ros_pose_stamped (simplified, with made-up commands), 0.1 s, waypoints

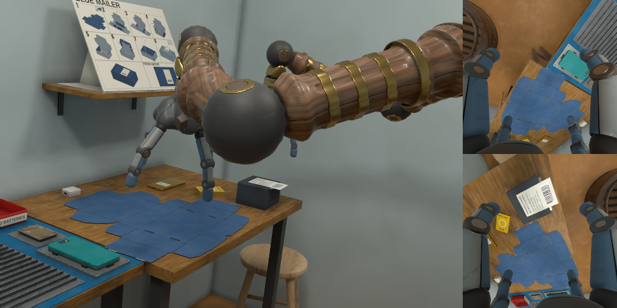R 729 -260 1018, 10 1 -99, -40 92 -3, 195, tips 0 -110 179, 109 0 179, 0 109 179, -109 0 179. L 681 258 1020, 11 1 -99, 22 98 3, 195, tips 0 110 179, 110 0 179, 0 -110 179, -110 0 179. Base. Camera 78 1113 1309, 47 -86 -21, -86 -50 11
right_pose: {position: {x: 0.7287, y: -0.2596, z: 1.0183}, orientation: {x: -0.203, y: 0.978, z: -0.005, w: 0.052}}
right_gripper: {position: 0.1954}
right_thumb: {thumb_x: 0.0000, thumb_y: -0.1096, thumb_z: 0.1789}
right_index: {index_x: 0.1094, index_y: 0.0000, index_z: 0.1790}
right_middle: {middle_x: 0.0000, middle_y: 0.1094, middle_z: 0.1790}
right_ring: {ring_x: -0.1094, ring_y: 0.0000, ring_z: 0.1790}
left_pose: {position: {x: 0.6808, y: 0.2579, z: 1.0198}, orientation: {x: 0.110, y: 0.993, z: 0.011, w: 0.053}}
left_gripper: {position: 0.1954}
left_thumb: {thumb_x: 0.0000, thumb_y: 0.1097, thumb_z: 0.1789}
left_index: {index_x: 0.1098, index_y: 0.0000, index_z: 0.1788}
left_middle: {middle_x: 0.0000, middle_y: -0.1098, middle_z: 0.1788}
left_ring: {ring_x: -0.1098, ring_y: 0.0000, ring_z: 0.1788}
base: {forward: 0.0000, left: 0.0000, turn_left: 0.000}

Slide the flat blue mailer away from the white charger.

right_pose: {position: {x: 0.7281, y: -0.2592, z: 1.0095}, orientation: {x: -0.204, y: 0.977, z: -0.004, w: 0.054}}
left_pose: {position: {x: 0.6811, y: 0.2577, z: 1.0102}, orientation: {x: 0.109, y: 0.993, z: 0.009, w: 0.054}}
base: {forward: 0.0002, left: -0.0006, turn_left: 0.000}
